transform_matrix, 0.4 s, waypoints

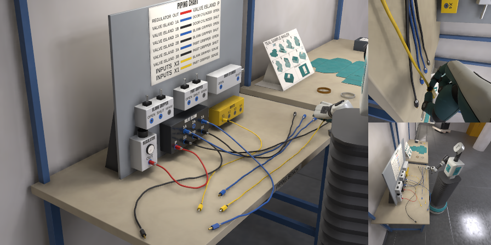R 173 -520 55, -19 -77 -61, 95 -29 8, 3, tips 18 34 106, 18 59 107, 7 45 62, -10 43 55, -22 42 51. Base. Camera 175 1663 963, 27 -88 -40, -96 -29 -1
matrix: 0.235 0.954 -0.187 0.173 0.564 -0.291 -0.773 -0.520 -0.791 0.076 -0.606 0.055; gripper: 0.003; thumb: 0.018 0.034 0.106; index: 0.018 0.059 0.107; middle: 0.007 0.045 0.062; ring: -0.010 0.043 0.055; little: -0.022 0.042 0.051
base: 0.000 0.000 0.000

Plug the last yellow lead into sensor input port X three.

matrix: 0.209 0.971 -0.119 0.214 0.322 -0.183 -0.929 -0.533 -0.923 0.156 -0.351 0.085; gripper: 0.000; thumb: 0.018 0.041 0.102; index: 0.019 0.052 0.103; middle: 0.007 0.045 0.063; little: -0.021 0.042 0.050
